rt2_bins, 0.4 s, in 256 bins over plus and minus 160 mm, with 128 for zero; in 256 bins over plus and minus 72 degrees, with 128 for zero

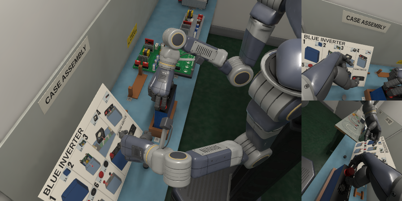R 361 50 202, 0 0 -100, 7 100 0, 33, tips 15 23 124, 24 70 125, 6 71 125, -10 40 66, -22 39 60. L 406 234 251, 20 -74 -65, -96 -27 0, 32, tips 15 -14 124, 15 -79 126, 6 -44 74, -10 -40 66, -22 -39 60. Base. Camera 253 622 950, 16 -59 -79, -96 -29 2

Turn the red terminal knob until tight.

0 129 130 129 128 128 186 169 128 128 128 128 128 128 128 128 128 128 128 128 128 128 128 128 128 128 128 128 128 169 128 128 128 128 128 128 128 128 128 128 128 128 128 128 128 128 128 128
